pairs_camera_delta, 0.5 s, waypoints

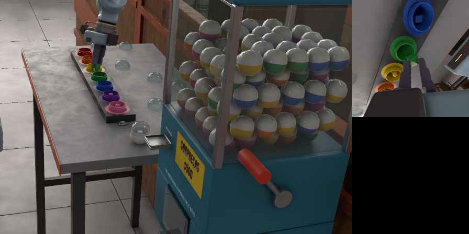R -242 -175 1764, -23 96 14, -42 3 -90, 16. Base. Camera 703, 8 -90 -43

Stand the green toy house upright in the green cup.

position x=+9 y=+3 z=+1 rotation rx=+1.5 ry=-0.2 rz=-1.2 grip=-4 | base forward=+0 left=+0 turn_left=+0.0
